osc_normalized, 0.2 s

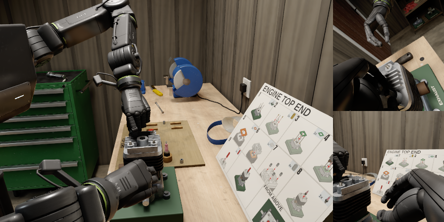R 481 -99 175, -18 76 -62, 79 49 36, 11, tips 13 27 105, 18 51 105, 3 51 105, -10 52 102, -23 53 92. L 427 64 186, -1 1 -100, -52 86 1, 7, tips 15 -25 90, 15 -53 92, 6 -38 58, -8 -33 52, -18 -34 46. Base. Camera 625 -479 462, -18 92 -35, 98 18 -4

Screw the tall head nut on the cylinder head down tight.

[0.000, 0.000, 0.000, 0.000, 0.000, 0.000, 0.73, 0.000, 0.000, 0.000, 0.000, 0.000, 0.000, 0.000, 0.000, 0.000, 0.000, 0.000, 0.000, 0.000, 0.000, 0.000, 0.004, 0.008, 0.001, -0.002, 0.000, 0.636, 0.83, 0.000, 0.000, 0.000, 0.000, 0.000, 0.000, 0.000, 0.003, 0.009, 0.000, 0.000, 0.000, 0.006, 0.007, 0.015, 0.000, 0.000, 0.000]
